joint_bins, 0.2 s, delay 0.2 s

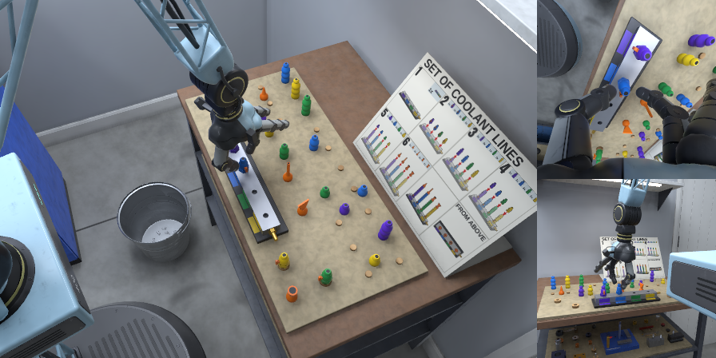R joints -14 33 -2 127 5 12 -8, 590 120 107, 14 3 -99, 95 27 14, 32, tips 0 -29 176, 30 125 156, 0 27 178, -30 125 157. Torso joints 582. Base. Camera 297 -450 957, 30 47 -83, 84 -54 0

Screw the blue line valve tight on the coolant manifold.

154 132 153 124 105 137 83 54 128 128 128 128 128 128 128 128 128 128 128 128 128 128 128 128
